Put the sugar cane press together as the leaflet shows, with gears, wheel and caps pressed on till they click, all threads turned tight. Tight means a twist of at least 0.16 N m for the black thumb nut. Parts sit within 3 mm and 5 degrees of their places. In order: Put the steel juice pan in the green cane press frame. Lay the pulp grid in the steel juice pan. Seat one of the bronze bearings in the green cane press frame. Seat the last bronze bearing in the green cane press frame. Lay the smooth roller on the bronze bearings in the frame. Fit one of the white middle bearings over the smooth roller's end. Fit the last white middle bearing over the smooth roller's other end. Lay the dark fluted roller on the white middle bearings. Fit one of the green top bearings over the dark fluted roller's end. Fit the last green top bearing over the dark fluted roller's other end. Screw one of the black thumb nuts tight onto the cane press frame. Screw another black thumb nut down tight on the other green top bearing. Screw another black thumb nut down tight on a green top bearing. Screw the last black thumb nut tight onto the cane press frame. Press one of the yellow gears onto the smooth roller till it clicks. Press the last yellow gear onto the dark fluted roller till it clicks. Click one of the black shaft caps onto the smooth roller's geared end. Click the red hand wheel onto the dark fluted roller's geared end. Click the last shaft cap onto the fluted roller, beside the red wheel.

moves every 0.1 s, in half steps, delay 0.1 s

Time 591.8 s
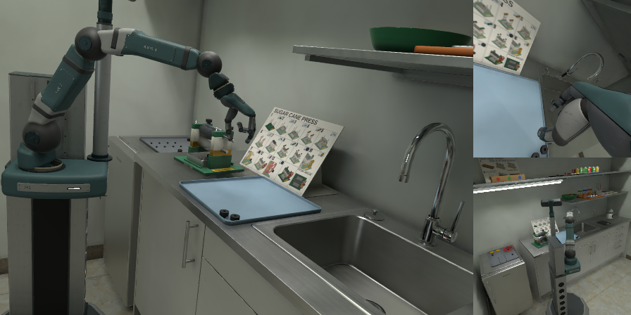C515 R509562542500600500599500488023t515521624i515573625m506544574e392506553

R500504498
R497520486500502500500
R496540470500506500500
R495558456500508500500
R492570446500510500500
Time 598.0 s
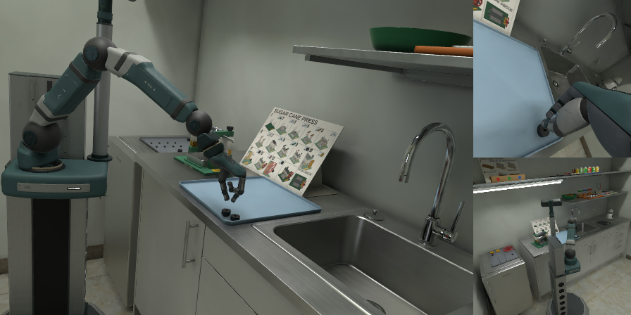C515 R507602522500600500597500476000t516538624i516557626m506544574e400512546

R500480500
hold
hold
hold
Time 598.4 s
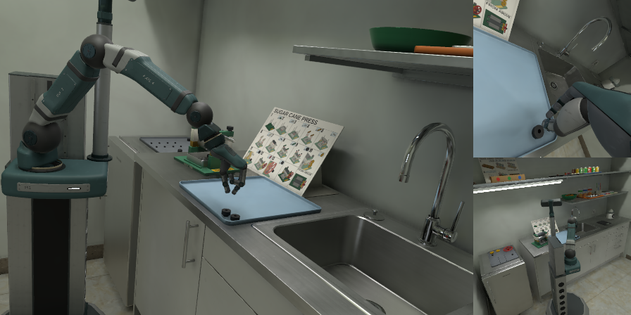C515 R507597522500600500597500476000t515538624i516557626m506544574e399511546

hold
R500494500t500493501i499506500
R500490500t500483501i499516500
Rt500484500
hold
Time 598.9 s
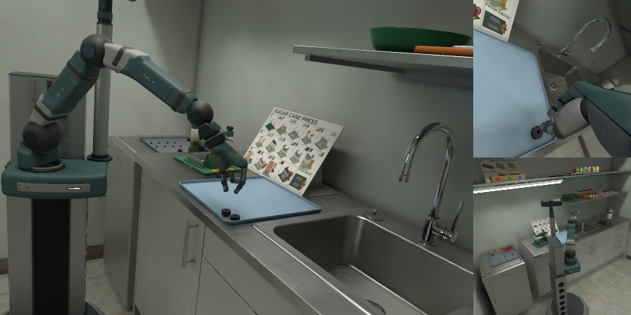C515 R507596522500600500597500476012t515528625i515566626m506544574e398511546

hold
hold
hold
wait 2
R495518492500502500500t500501500i500499500
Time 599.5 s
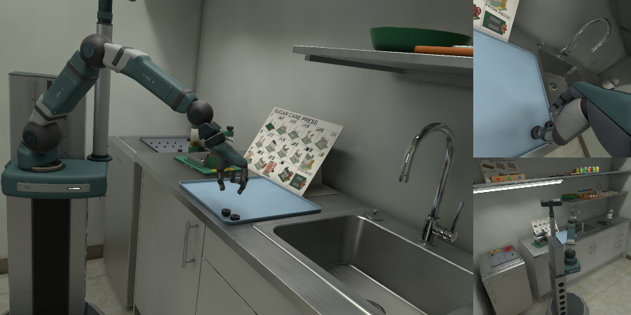C515 R507596522500600500597500476022t515521624i515573626m506544574e398511546

R493536485500504500500
R493544483500504500500
R493544487500504500500
R493540491
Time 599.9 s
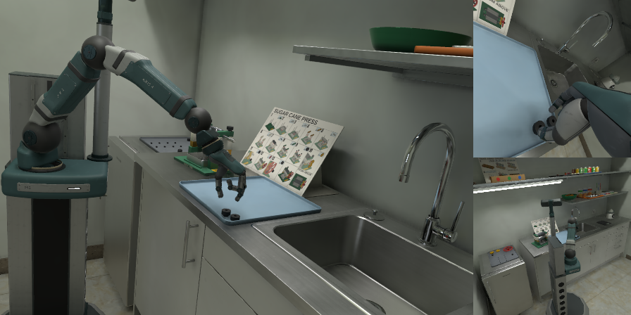C515 R506602520500600500597500474021t515522624i515572626m506544574e400512545

R495536492
R498532496
R500526500
R500514500
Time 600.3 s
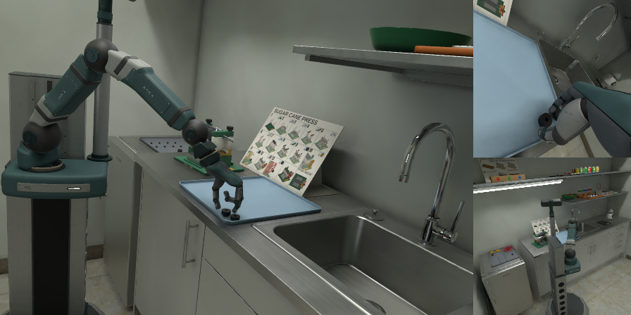C515 R505610518500600500596500473021t515522624i515572626m506544574e402514544

hold
hold
R500500500
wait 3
Rt500510500i500494500
hold
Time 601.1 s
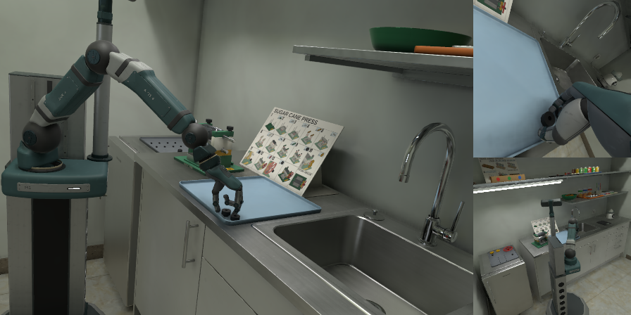C515 R505612518500600500596500473021t515522624i515572626m506544574e403514543

Rt500504500i500494500
Ri500498499
Rt501505499i501491498m500500499
Rt502513496i502487496m500500497
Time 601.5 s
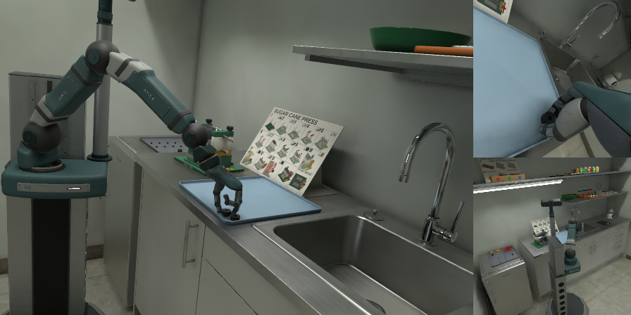C515 R505612518500600500596500473014t515527624i515567626m506544574e403514543

Rt502518495i502484495
Rm500500497
Ri502484495m500500497
Rm500500497
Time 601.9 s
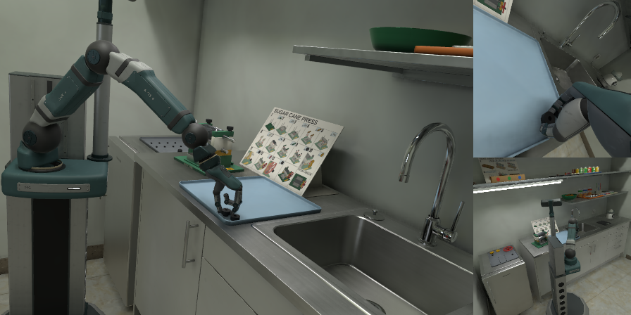C515 R505612518500600500596500473011t515529624i515565625m506544571e403514543

R498490500t502511497i502490498m500500497
R500472500t501507498i501494499m500500497
R499452512500498500500m500500497
R497436534500494500500m500500497
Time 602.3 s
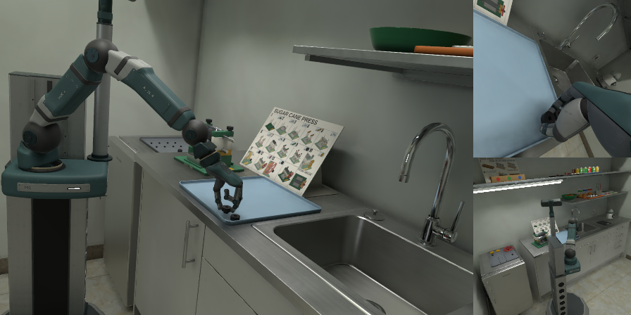C515 R505608519500600500596500473011t515529624i516566625m506544567e402514544

R493432559500490500500m500500497
R488436577500488500500
R485440585500486500500
R483440590500484502500t501509498i501491498m500501499
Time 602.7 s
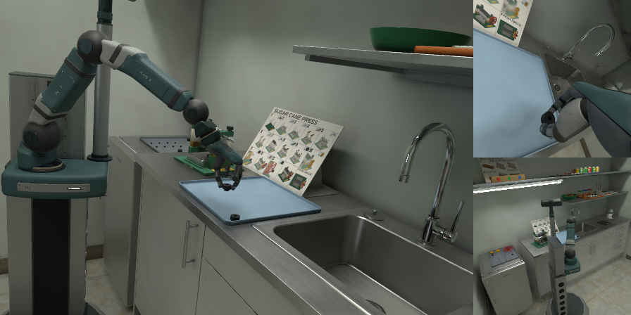C515 R503594532501600500598499480012t515528624i515566625m507544564e395508549

R479440592500484502500t501511498i501489497
R477440590500484500500t502512497i502488497
R475438590500484500500t502514496i502486496
R473438590500484500500t502515495i502485495
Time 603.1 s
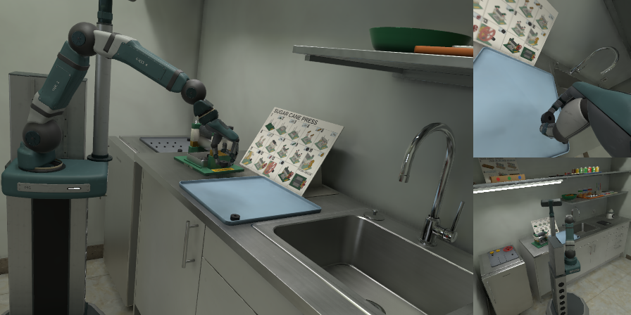C515 R498582550500600500600499493011t515529624i515566625m507545563e386503555

R473442592502484502500t502516495i502484495
R476448596500482502500
R482456600500480500500
R486464603500480500500
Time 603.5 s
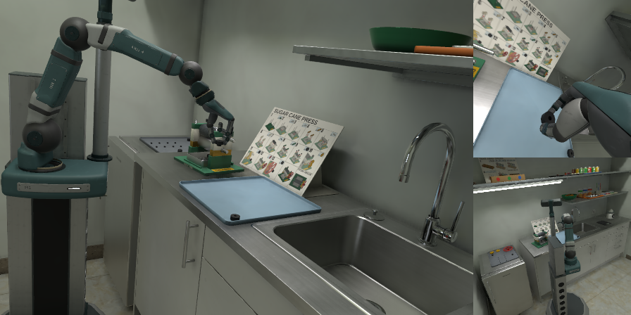C515 R493570569500600500600500506011t515529624i515565625m507545563e378500559

R491472609502480500500
R497482613502480500500
R499492612500478502500
R499498614500478500500
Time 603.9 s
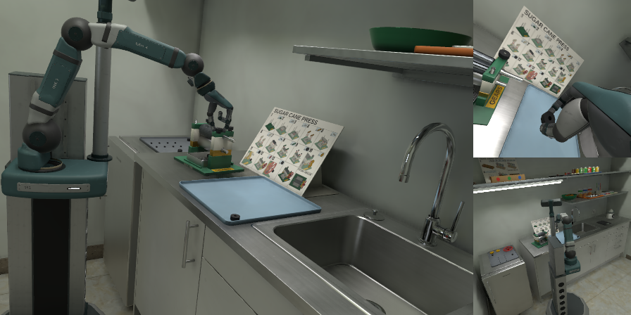C515 R492564591500600500598500521011t515529624i515565625m507545563e378500563

R495500613502480500500
R493500611502482500500
R490500601502482500500
R489500587500484500500
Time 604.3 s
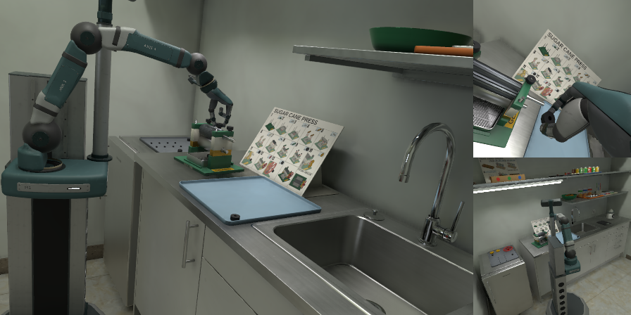C515 R491564614500600500594500535011t515529624i515565625m507545563e382502568

R487500567500488500500
R490502551502492500500t502513496i502487496
R493500535502494500500t501508498i501492498m500500499
Rt501506499i501494499
